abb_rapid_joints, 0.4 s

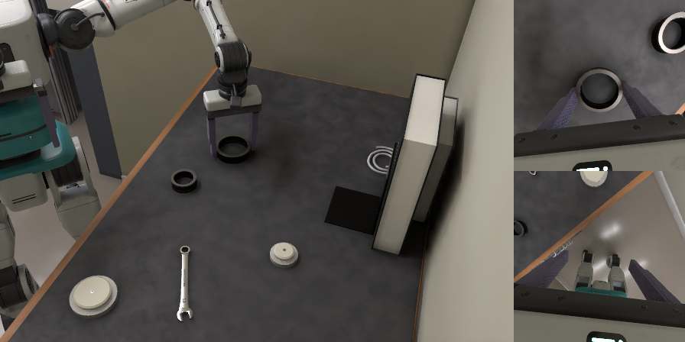R joints 121 2 -88 82 -59 97 -97, 368 62 219, 0 0 -100, 0 -100 0, 128. L joints 35 106 -44 108 100 -78 -4, 317 528 19, 0 0 -100, -18 -98 0, 89. Torso joints 368. Camera 1204 148 842, -65 33 -68, 44 90 2
T_ROB_R: MoveAbsJ [121.3,1.8,-87.9,82.4,-59.2,96.6,-96.9], vmax, fine, tool0;
T_ROB_R: g_MoveTo 128.0;
T_ROB_L: MoveAbsJ [34.7,105.5,-44.5,107.7,99.9,-78.0,-3.5], vmax, fine, tool0;
T_ROB_L: g_MoveTo 89.3;
Set_torso [368.2];

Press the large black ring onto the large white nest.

T_ROB_R: MoveAbsJ [121.3,1.7,-87.9,82.4,-59.2,96.6,-96.9], vmax, fine, tool0;
T_ROB_L: MoveAbsJ [35.0,98.1,-29.6,108.4,98.2,-93.1,4.1], vmax, fine, tool0;
T_ROB_L: g_MoveTo 79.4;
